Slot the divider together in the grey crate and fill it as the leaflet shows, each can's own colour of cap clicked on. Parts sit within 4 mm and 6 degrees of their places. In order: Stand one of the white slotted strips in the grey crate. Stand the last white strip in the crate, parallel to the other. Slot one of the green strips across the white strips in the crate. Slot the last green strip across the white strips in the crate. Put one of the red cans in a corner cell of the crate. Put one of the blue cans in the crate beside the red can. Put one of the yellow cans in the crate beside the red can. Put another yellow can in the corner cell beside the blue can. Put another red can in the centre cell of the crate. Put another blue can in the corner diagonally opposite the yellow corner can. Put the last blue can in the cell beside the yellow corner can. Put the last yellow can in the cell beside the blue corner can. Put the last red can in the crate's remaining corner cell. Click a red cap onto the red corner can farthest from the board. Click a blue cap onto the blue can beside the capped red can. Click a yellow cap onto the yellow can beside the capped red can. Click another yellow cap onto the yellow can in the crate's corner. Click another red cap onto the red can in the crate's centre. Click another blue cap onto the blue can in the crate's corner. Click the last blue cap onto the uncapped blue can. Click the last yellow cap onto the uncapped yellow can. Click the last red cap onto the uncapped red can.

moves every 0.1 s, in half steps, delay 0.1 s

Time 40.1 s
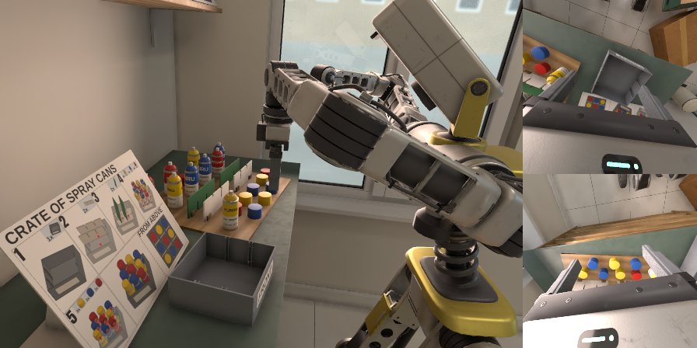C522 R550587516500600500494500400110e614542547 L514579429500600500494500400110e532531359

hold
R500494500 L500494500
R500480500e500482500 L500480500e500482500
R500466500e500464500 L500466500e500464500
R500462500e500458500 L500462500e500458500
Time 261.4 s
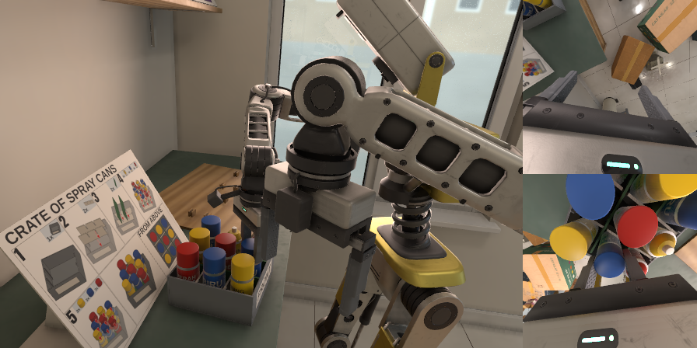C522 R504618411499600500450500587046e507548481 L520570333500600500568500427110e585542315

R502524504
R502516504
R503510503
R503506503
R502504501
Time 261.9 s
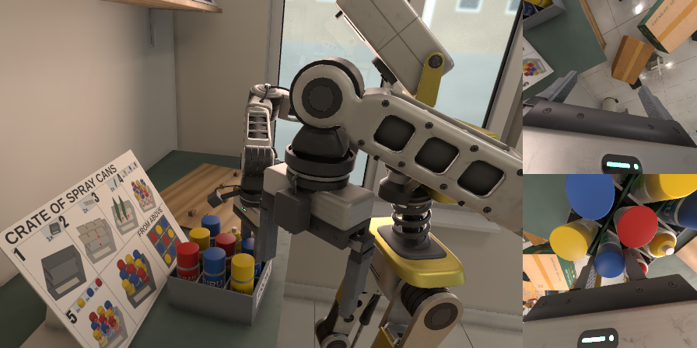C522 R504618411499600500450500587046e507548481 L520571332500600500569500427110e585542315

hold
hold
R503504503501500498510
hold
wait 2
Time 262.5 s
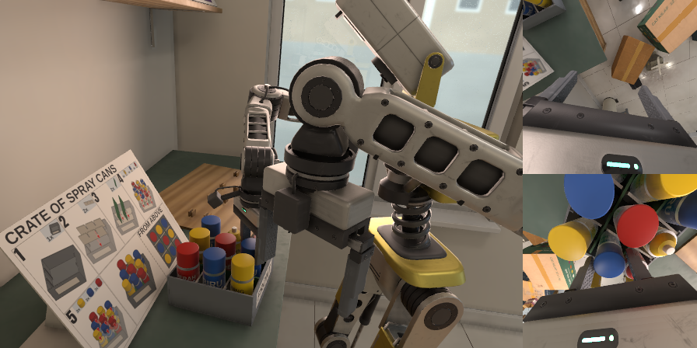C522 R504618411500600500450500587056e507548481 L520571332500600500568500427110e585542315

R500500500
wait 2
R500482500
R500462503500500500507
R500444524
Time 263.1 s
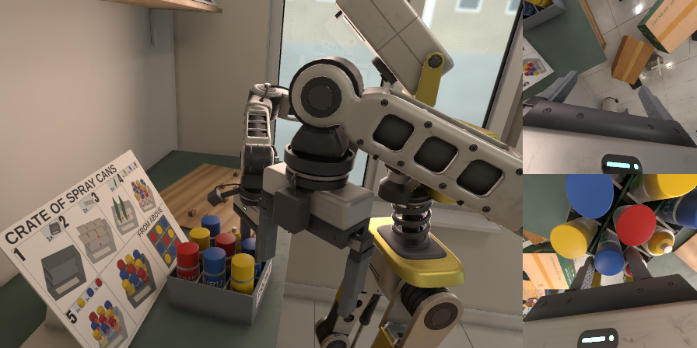C522 R504614411500600500450500587058e507546482 L520571332500600500568500427110e585542315

R502440552
R501466581
R502496600
R503512609
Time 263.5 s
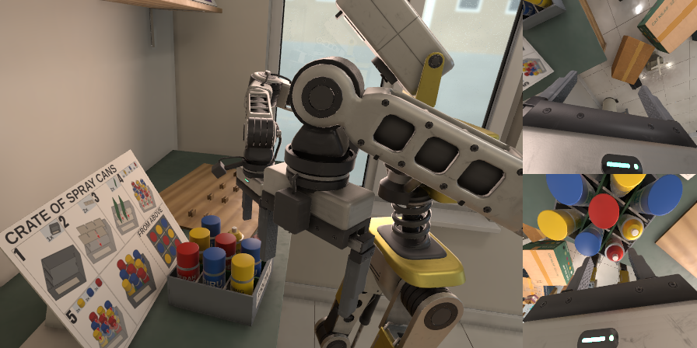C522 R505607424500600500450500587063e506541493 L520571332500600500568500427110e585542315

R503516609e511496606
R503518609
R503516609
R503516609
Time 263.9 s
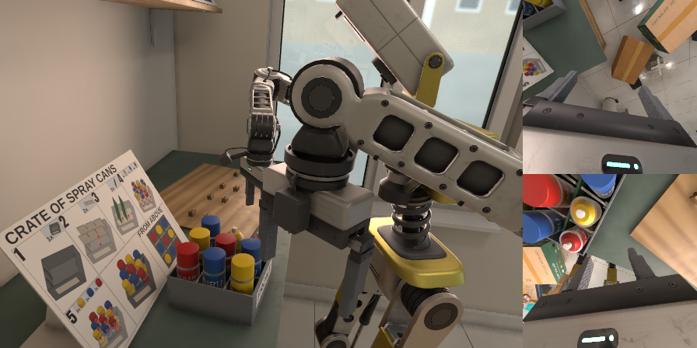C522 R506610448500600500450500587063e508541516 L520571332500600500568500427110e585542315

R503518609
R504518607
R503516606
R501516608e571514589
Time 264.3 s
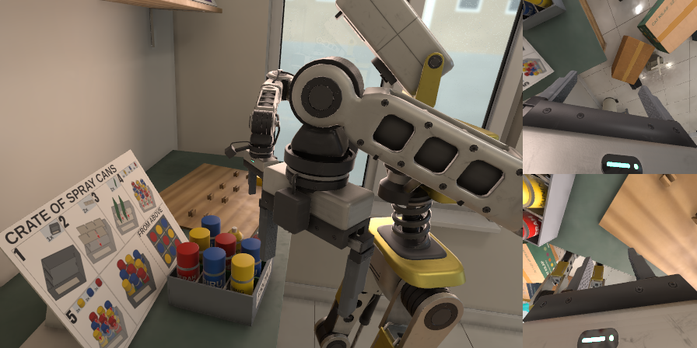C522 R507614475500600500450500587063e522545545 L520571332500600500568500427110e585542315

R503516609e581514584
R503516609e587522576
R504516607e591524566
R503516609
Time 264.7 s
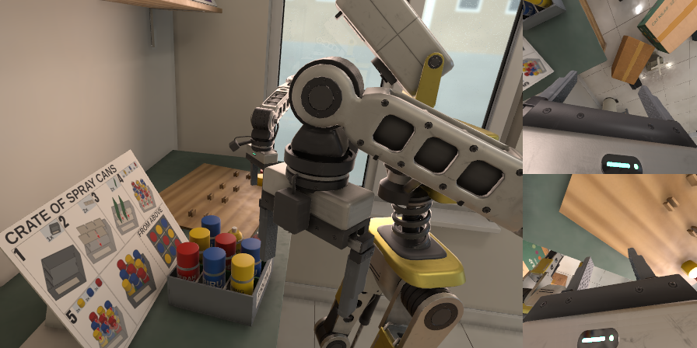C522 R507617497500600500450500587063e536548558 L520570332500600500568500427110e585542315

R501514608
R503516609
R504516607
R501516608
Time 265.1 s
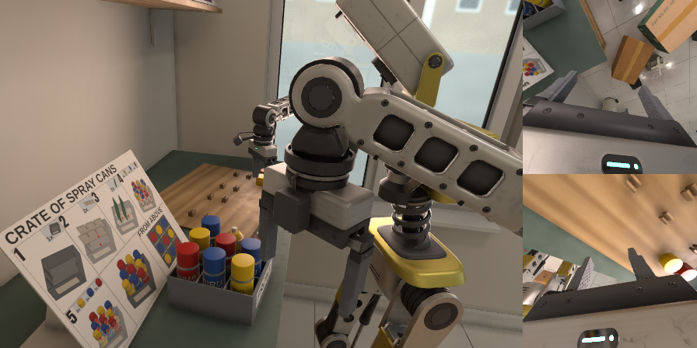C522 R509621523500600500450500587063e562555570 L520571332500600500568500427110e585542315

R501516608
R501518608
R503518606e553514504
R504522599e541516502
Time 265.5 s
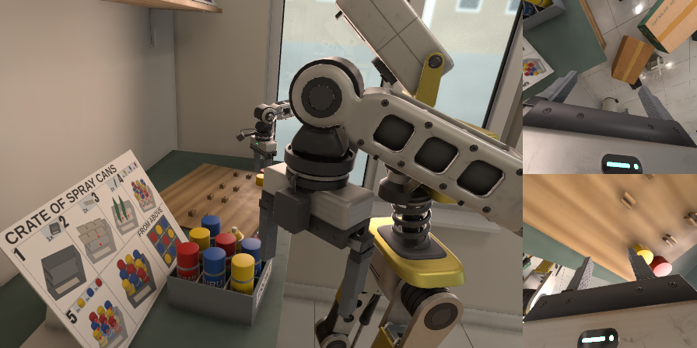C522 R509624544500600500450500587063e573557572 L520571332500600500568500427110e585542315

R503524588
R501524562
R499520534
R501512514
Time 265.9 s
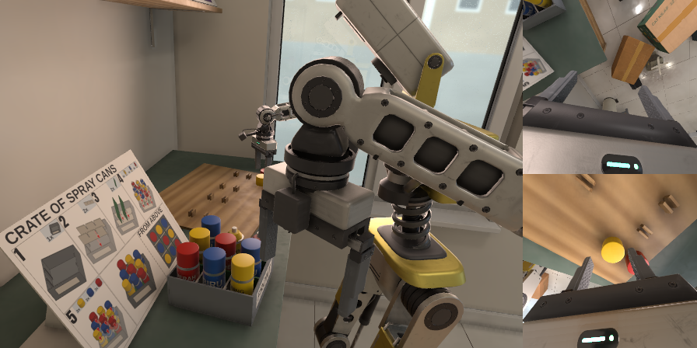C522 R510630561500600500450500587063e579559572 L520571332500600500568500427110e585542315

hold
R500500500
hold
hold
R500510500
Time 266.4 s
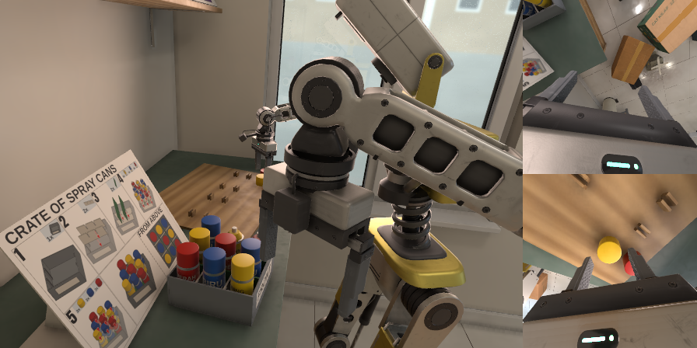C522 R510630562500600500450500587063e580559572 L520571332500600500568500427110e584542315

R501524498
R501538498
R500546500499500502500
R500538500
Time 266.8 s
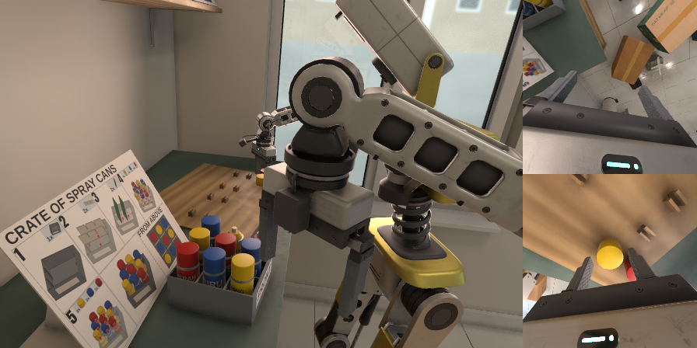C522 R510638562500600500450500587063e577559572 L520571332500600500568500427110e585542315

R500524500
hold
R500502500
R500500500500500500468
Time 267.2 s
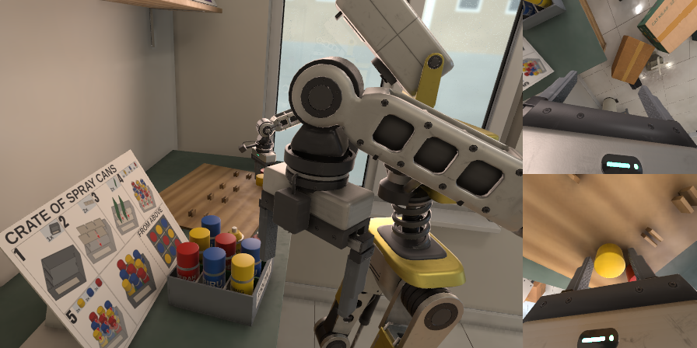C522 R510641562500600500450500587063e576558572 L520571332500600500568500427110e585542315

hold
hold
hold
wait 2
R500484500
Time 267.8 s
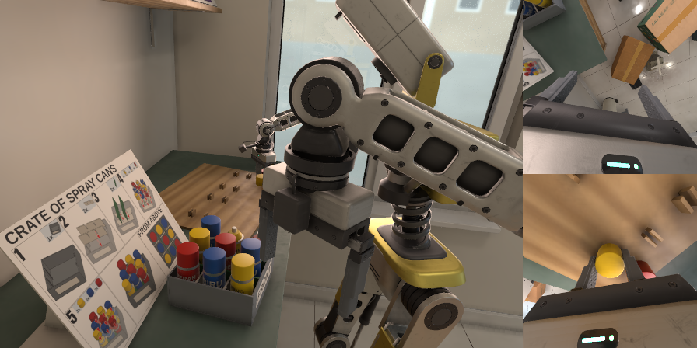C522 R510641562500600500450500587043e576558572 L520571332500600500568500427110e585542315

R500464494
R497444476
R495434454e504508498
R492448427
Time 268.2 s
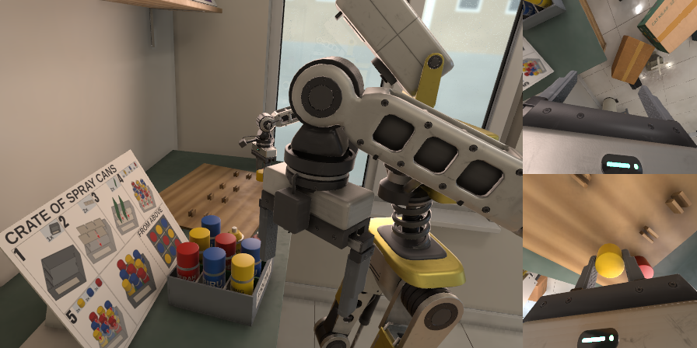C522 R510634559499600500450500587043e578558572 L520571332500600500568500427110e585542315

R488468407
R488482399
R487484396
R489484397
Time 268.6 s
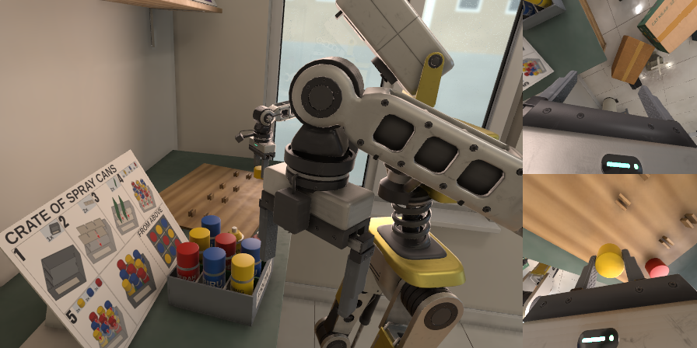C522 R507625538500600500450500587043e568556571 L520571332500600500568500427110e585542315

R488484399
R486484397
R487484396
R489482397e412472458
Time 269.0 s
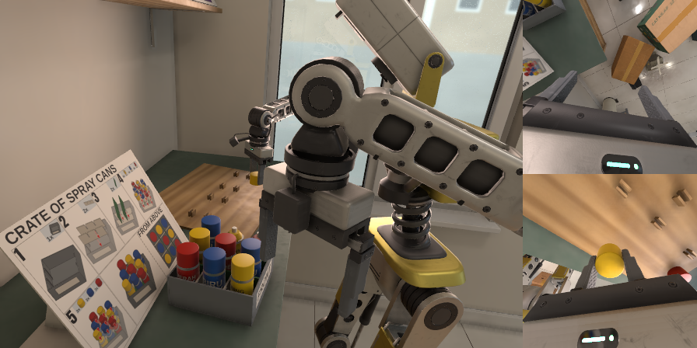C522 R504622518500600500450500587043e555553568 L520571332500600500568500427110e585542315

R488482399
R488482399
R489484397
R487484396
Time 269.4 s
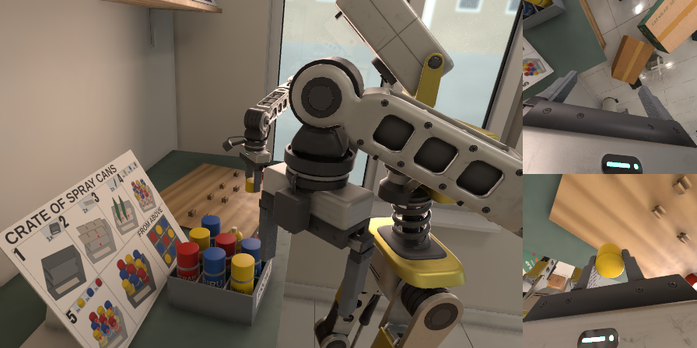C522 R501617492500600500450500587043e531547554 L520571332500600500568500427110e584542315

R486484397
R486484397e435480414
R489484397
R488482399
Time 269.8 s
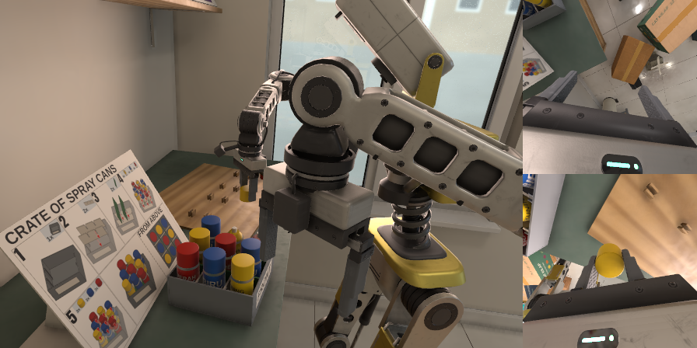C522 R498614470500600500450500587043e516543535 L520570332500600500568500427110e585542315

R488484399
R488484399
R488484399
R488484404
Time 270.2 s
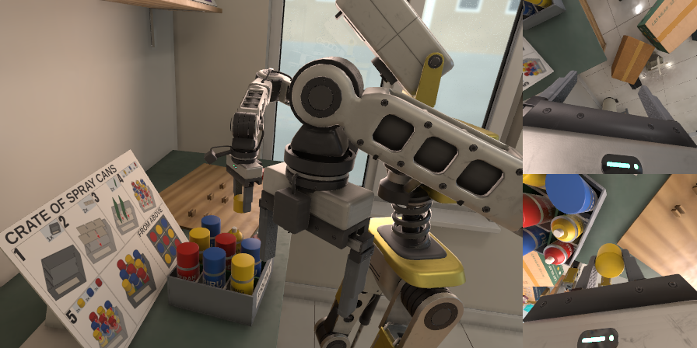C522 R495610447500600500450500587043e507542514 L520571332500600500568500427110e585542315

R490486417
R493490438
R495494461
R497496482
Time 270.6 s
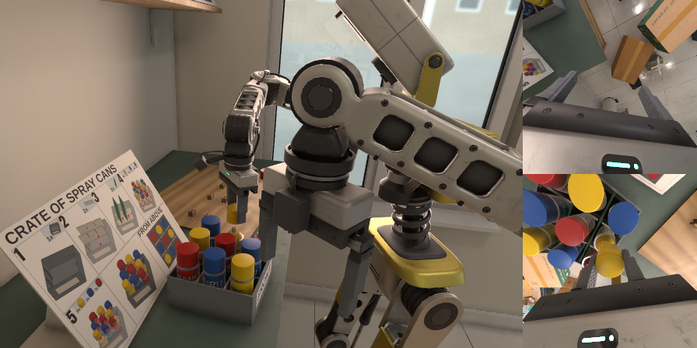C522 R493607431500600500450500587042e506542500 L520571332500600500568500427110e585542315

hold
R500500500
Re501492498
hold
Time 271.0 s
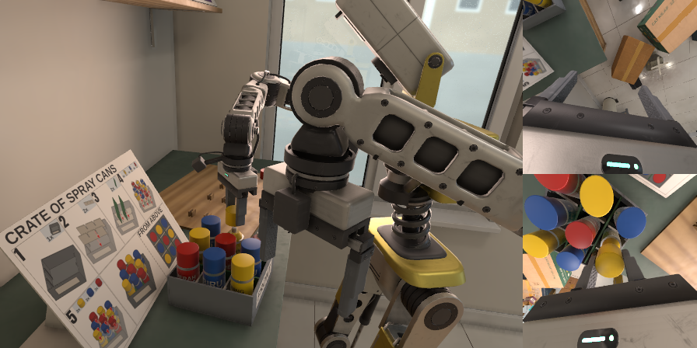C522 R493607429500600500450500587042e506542500 L520571332500600500568500427110e585542315

hold
hold
R499514502
R500528503
